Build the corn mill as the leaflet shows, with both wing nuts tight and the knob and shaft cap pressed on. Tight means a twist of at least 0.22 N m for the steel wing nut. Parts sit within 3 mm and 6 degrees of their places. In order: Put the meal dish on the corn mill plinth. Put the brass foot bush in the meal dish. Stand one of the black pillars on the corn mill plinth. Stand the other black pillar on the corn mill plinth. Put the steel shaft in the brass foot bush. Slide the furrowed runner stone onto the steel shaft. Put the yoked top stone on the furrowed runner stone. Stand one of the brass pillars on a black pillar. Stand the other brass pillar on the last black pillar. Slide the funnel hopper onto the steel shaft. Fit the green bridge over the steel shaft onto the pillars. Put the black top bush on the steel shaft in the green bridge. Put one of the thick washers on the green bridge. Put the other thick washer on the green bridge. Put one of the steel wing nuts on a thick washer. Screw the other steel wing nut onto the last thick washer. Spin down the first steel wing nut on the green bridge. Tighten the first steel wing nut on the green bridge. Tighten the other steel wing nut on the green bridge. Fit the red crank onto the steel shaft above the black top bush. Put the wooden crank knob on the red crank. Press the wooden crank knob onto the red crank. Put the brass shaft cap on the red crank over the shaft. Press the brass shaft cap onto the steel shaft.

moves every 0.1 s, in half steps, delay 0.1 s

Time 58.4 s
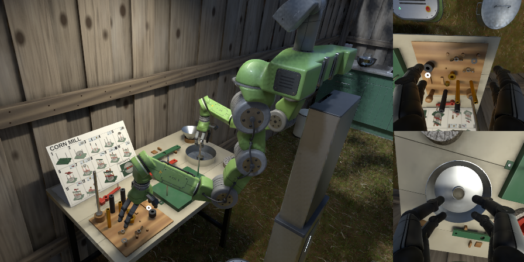C528 R525705610500600500456500410051t518466646i518534647m482534647r482467647e579641554 L457701454489599509434500425126t518574647i518426647m482426647r482574647e537662445

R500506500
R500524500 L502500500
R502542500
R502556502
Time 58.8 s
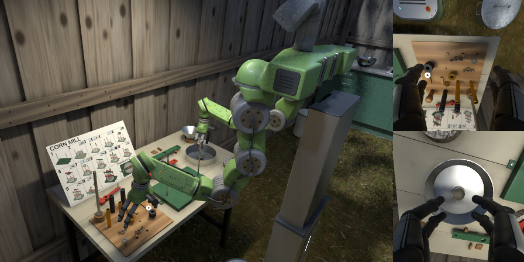C528 R525709610500600500456500410051t518466646i518534647m482534647r482467647e578641554 L457701454489599509434500425126t518574647i518426647m482426647r482574647e537662445

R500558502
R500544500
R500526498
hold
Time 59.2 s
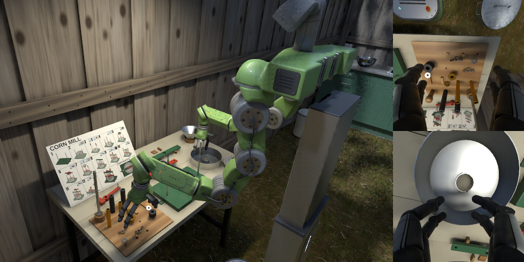C528 R524720610500600500456500410051t518466646i518534647m482534647r482467647e577643556 L457701454489599509434500425126t518574647i518426647m482426647r482574647e537662445

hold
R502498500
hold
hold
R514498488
